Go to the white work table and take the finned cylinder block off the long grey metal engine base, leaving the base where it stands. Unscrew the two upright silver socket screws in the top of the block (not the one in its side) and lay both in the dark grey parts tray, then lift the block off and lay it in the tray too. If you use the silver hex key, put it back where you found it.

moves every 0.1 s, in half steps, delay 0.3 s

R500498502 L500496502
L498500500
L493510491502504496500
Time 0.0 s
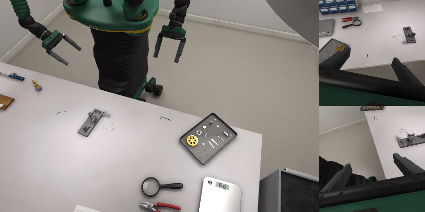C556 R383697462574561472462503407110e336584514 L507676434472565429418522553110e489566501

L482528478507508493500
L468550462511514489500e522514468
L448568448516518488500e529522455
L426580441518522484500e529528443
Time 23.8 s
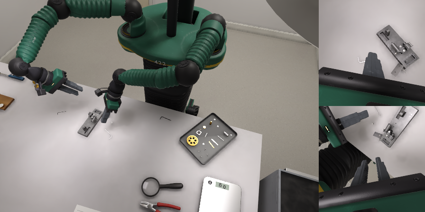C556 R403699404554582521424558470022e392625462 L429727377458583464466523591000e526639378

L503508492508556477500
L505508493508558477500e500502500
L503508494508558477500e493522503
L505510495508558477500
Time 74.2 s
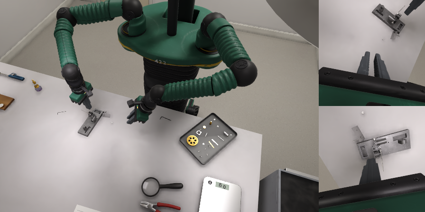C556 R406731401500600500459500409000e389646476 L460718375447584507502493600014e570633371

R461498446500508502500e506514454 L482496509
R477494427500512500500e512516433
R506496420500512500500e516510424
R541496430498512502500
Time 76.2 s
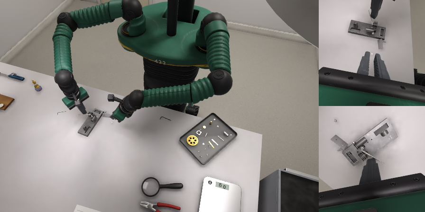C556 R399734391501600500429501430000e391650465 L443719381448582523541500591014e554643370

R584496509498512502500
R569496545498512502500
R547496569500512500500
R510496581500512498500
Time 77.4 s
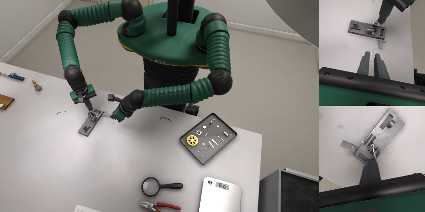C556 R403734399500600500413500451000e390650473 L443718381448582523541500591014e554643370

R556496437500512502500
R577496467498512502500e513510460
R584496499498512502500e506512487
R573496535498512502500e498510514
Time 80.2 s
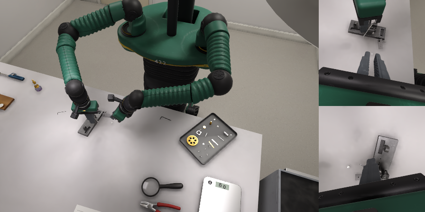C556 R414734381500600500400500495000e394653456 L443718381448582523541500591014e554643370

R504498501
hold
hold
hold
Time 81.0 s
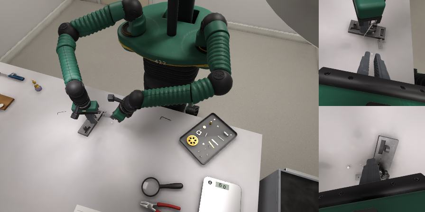C556 R414734381500600500400500495000e394653456 L443718381448582523541500591014e554643370

R463496571500512500500
R436496550500512500500e493500562
R422498515502512498500
R424498482502512498500
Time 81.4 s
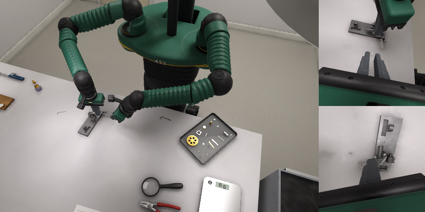C556 R418734395499600500400500503000e391652468 L443719380448582523541500591014e554643370

R442496449502512500500
R468496427500512502500
R504496419500512502500
R538496425498512502500e519512426
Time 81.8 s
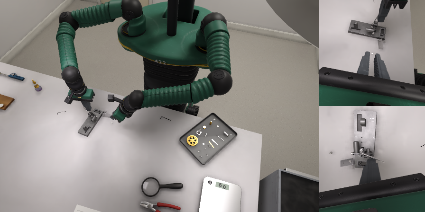C556 R401734398501600500401501513000e390651472 L443719380448582523541500591014e554643370

R566494449498512502500
R583496480498512502500
R580496518500512502500
R569496549500512502500
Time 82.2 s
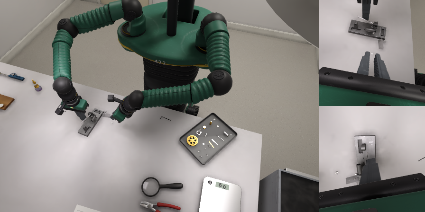C556 R404734382501600501402501521000e393653458 L443719380448582523541500591014e554643370

R538496572500512500500e487508552
R508496583500512498500e485510571
R470498578500512498500
R443498559500512500500
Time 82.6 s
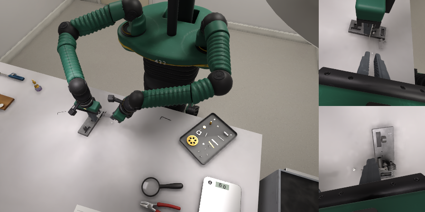C556 R419734387499600500405499530000e392653462 L443719380448582523541500591014e554643370

R424496525500512500500
R420496492502512500500
R435496456502512500500
R459496432500512500500e509510441
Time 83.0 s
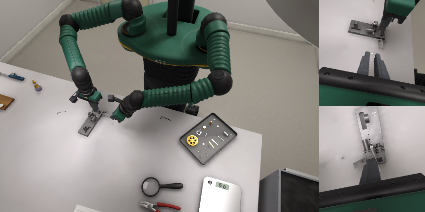C556 R413734400500600499407500537000e390653474 L443719380448582523541500591014e554643370

R496496422500512500500e514510423
R528496424500512502500e518508422
R559496443500512502500
R578496471498512502500
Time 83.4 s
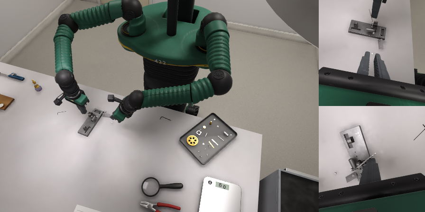C556 R399734391501600500411501546000e391653466 L443719380448582523541500591014e554643370

R584496509498512502500
R574496540498512502500
R547496567500512500500
R516496582500512498500e486510567
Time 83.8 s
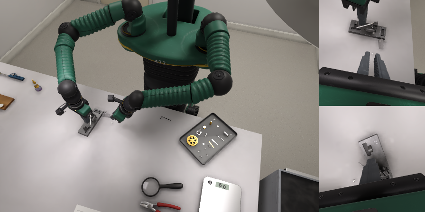C556 R411734381500600500416500554000e394654457 L443719380448582523541500591014e554643370

R478496579500512498500
R450498566500510498500
R429498536502510500500
R421498500502512500500
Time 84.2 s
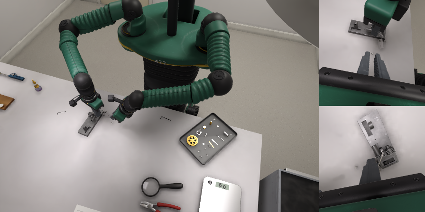C556 R418733395500600499421500561000e391655470 L443719380448582523541500591014e554643370

R431496463502512500500
R450496438500512500500e506502444
R485496424500512502500e511506427
R518496422500512502500e516506420
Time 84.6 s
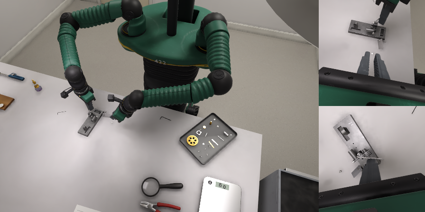C556 R403734399500600500426500568000e390653474 L443719380448582523541500591014e554643370

R552496436500512502500e519508430
R574496460498512502500e517512452
R584496499498512502500
R578496530500512502500
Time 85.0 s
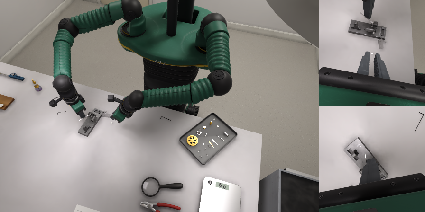C556 R402734384500600501433500574000e393654459 L443719380448582523541500591014e554643370

R557496547500510500500
R532496550500508498500
R512496547500506498500
R503496539500504500500
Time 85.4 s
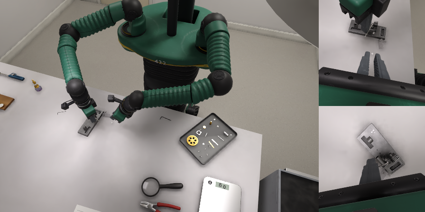C556 R418734385499600500439499580000e393655459 L443719380448582523541500591014e554643370

R502482523
R497470508500502500522
R468474496e497492506
R443490492500500502500e499500508
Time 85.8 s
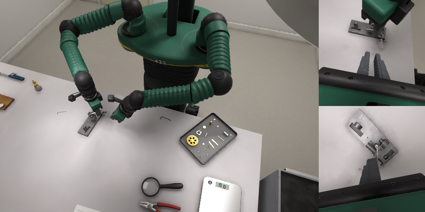C556 R420733394499600500443500582000e391654466 L443719380448582523541500591014e554643370

R454502494e499502506
R484508499
R500512500
R504512501
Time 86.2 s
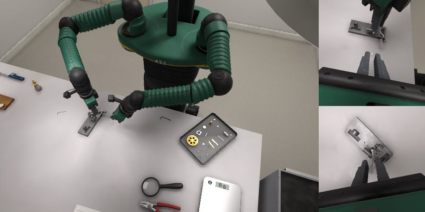C556 R412730393499600499443500582022e391653468 L443719380448582523541500591014e554643370

hold
R502500502500500502478
hold
R502496500500500500500
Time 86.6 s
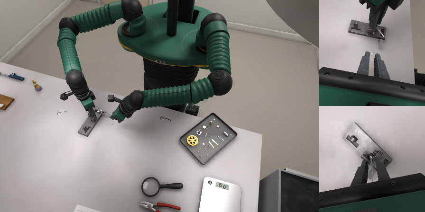C556 R411732392499600499443500582022e391654468 L443719380448582523541500591014e554643370

hold
hold
hold
R502496502500482500500
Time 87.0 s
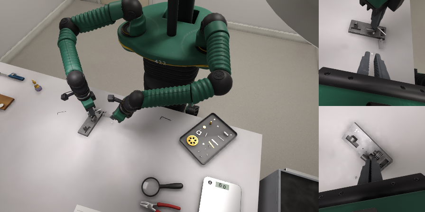C556 R411733393498600499443500582002e391654468 L443719380448582523541500591014e554643370

R499496504500460500500
R499496504500438500500
R497496506500422500500e497488504
R495496505502414500500
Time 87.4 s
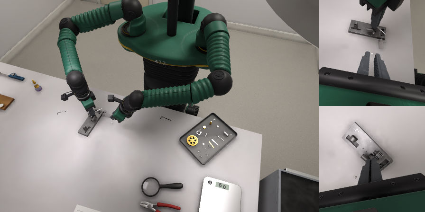C556 R411733393499600499439500579002e391654468 L443719380448582523541500591014e554643370

R495496503502412500500e498488498
R496496501502410500500
R494496501500410500500
R494496501500410500500e498488498
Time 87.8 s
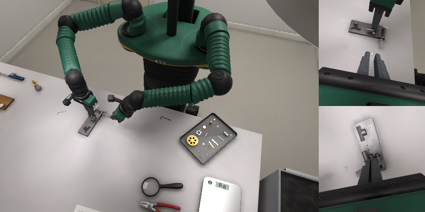C556 R410733393500600499407500538002e390651468 L443719380448582523541500591014e554643370

R494496499500412500500
R496496497500412500500
R496496497500412502500e501494494
R497496495500412502500
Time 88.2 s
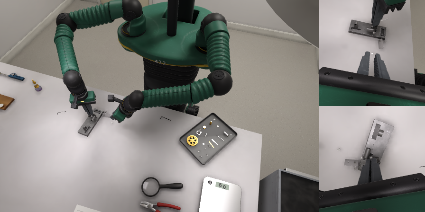C556 R408733393500600500406500466002e390648467 L443719380448582523541500591014e554643370

R497496495500410500500
R499498496500410500500e501498492
R499496494500412500500
R501496494500412500500
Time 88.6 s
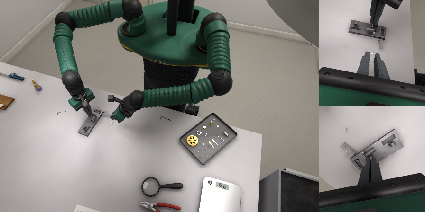C556 R407733392500600500446500416002e390645466 L443719380448582523541500591014e554643370

R501496494500414500500
R503496494500428502500
R503496496500450502500e501500494
R502496498500480500500
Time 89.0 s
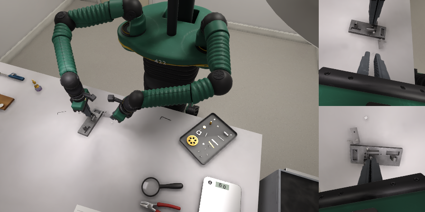C556 R407733391500600500500500400002e390644465 L443719380448582523541500591014e554643370

R502496500500504500500
R502496502500510498500
R502496502501504496500
R502494500498500502500
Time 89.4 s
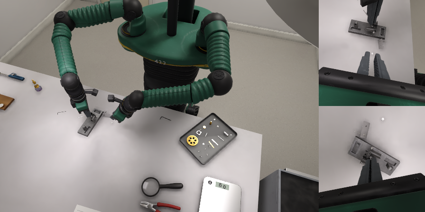C556 R407733390500600501536501407002e390644464 L443719380448582523541500591014e554643370

R504492501497500508500
R504492501499500504500
R502494500501500496500
hold
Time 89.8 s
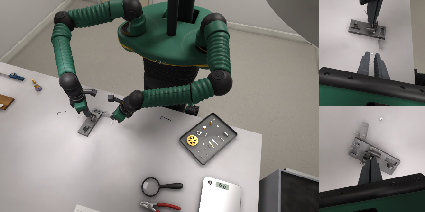C556 R407732390501600500533500405002e390644464 L443719380448582523541500591014e554643370

R502494502500502502500
hold
R502492502500500500500
hold
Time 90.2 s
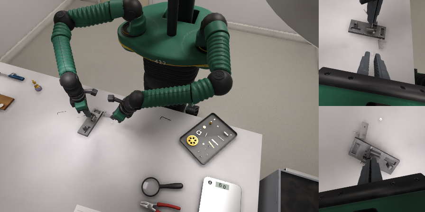C556 R407732390501600500532500405002e390643464 L443719380448582523541500591014e554643370

hold
hold
R504482501
R504464501502502500500 L504496503498502502506
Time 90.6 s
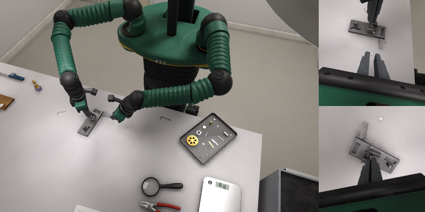C556 R407731390500600500532500405002e390643464 L443719380448582523541500591014e554643370

R509454504509512497500 L503490515482508509500
R521456508518522493500 L501484529467514514500
R532464512527536487500 L502482537460516517500e508456499
R540472513536550482500e516508444 L503482539460518519500e506480501
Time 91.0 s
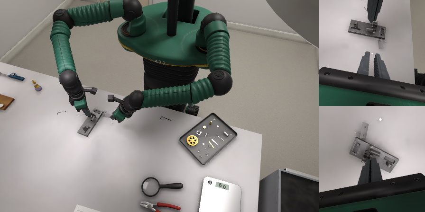C556 R407728390500600500532500405002e390641464 L443719380448582523541501591015e555643370

R549480513542556481500e521518439 L503480539460518519500e512484500
R550482513544558481500e522522443 L501480539460518519500e510506500
R551480511544558481500 L501478539458520519500e513530498
R553480511542558479500 L499478538458520521500
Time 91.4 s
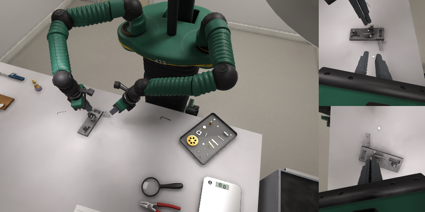C556 R412721392511598517507516402002e392639457 L443716387440579508549529582020e557635370

R553480509542558479500 L499476538458518521500
R552480507542558479500 L499476538460518519500
R550480507542558479500 L499478538460518519500
R550478505542560481500 L497480538460516519500
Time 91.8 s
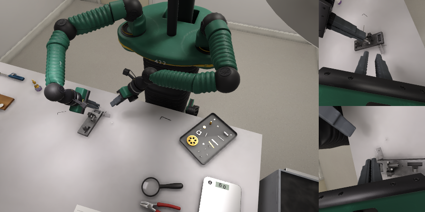C556 R424717394540584538469551420002e397645445 L443711396428569493553561558020e560643370

R550476503542560481500 L487484536462516520500
R546478502540554481500 L478492531467514516500
R530486501525534486500 L475502516480508511500
R512494500509514494500 L475508502
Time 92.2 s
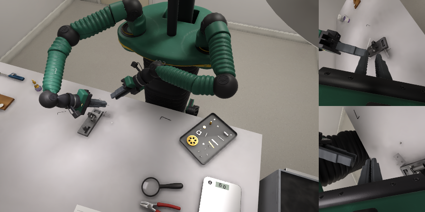C556 R433713395564566538452574453002e398649445 L442708403419557486550580535020e560649371

L476512496
L478510496500500500500
L488504498
hold
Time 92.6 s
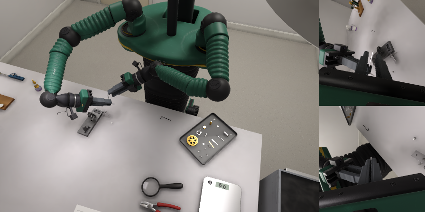C556 R439711395579552531451585481002e397653449 L436709406414548483545587518020e554656372

hold
hold
hold
L502498500
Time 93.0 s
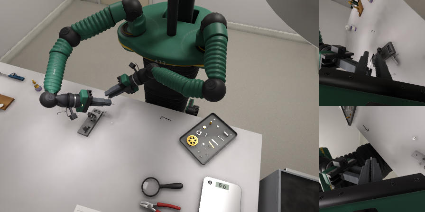C556 R439711395579553531451585481002e397653449 L434710406414548483545587518020e553656372

L504498501
hold
hold
L502496500
hold
hold
L502498500500500500480
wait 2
